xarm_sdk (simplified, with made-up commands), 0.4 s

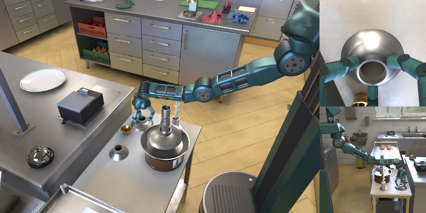R 655 -147 40, 0 0 -100, -49 87 0, 50, tips 0 -32 152, 29 17 152, -29 17 152. Base. Camera 503 794 881, 5 -78 -62, -100 -7 2
arm.set_servo_cartesian([654.5, -147.0, 40.4, 179.9, -0.2, -150.4])
arm.set_gripper_position(288)
arm.move_thumb(0.0, -32.5, 152.2)
arm.move_index(28.9, 16.7, 152.2)
arm.move_middle(-29.5, 17.0, 151.9)
base.move(0.0, 0.0, 0.0)

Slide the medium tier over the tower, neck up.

arm.set_servo_cartesian([654.4, -147.1, 44.2, 179.9, -0.2, -150.4])
arm.set_gripper_position(168)
arm.move_thumb(0.0, -19.7, 148.5)
arm.move_index(13.6, 8.1, 146.5)
arm.move_middle(-15.0, 8.7, 146.8)
